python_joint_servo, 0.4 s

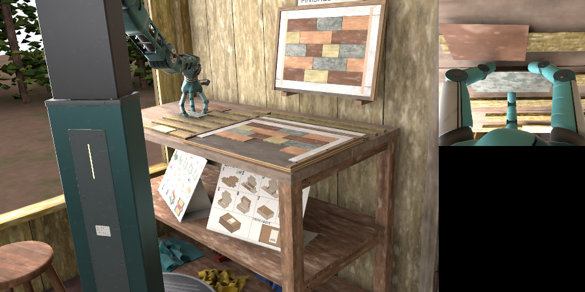R joints 2 43 42 23 -52 142, 661 15 23, 0 0 -100, -89 -46 0, 69, tips 0 -42 152, 36 21 152, -38 22 152. Torso joints 698. Base. Camera -1157 -704 452, 91 31 -29, 30 -95 -8
arm.servo_j([0.032, 0.756, 0.741, 0.404, -0.903, 2.481])
arm.gripper.move(0.069)
arm.move_thumb(0.000, -0.042, 0.152)
arm.move_index(0.036, 0.021, 0.152)
arm.move_middle(-0.038, 0.022, 0.152)
torso.move(0.698)
base.move(0.000, 0.000, 0.000)

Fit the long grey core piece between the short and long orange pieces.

arm.servo_j([0.061, 0.674, 1.001, 0.377, -1.080, 2.530])
arm.gripper.move(0.054)
arm.move_thumb(0.000, -0.041, 0.152)
arm.move_index(0.034, 0.020, 0.151)
arm.move_middle(-0.033, 0.019, 0.151)
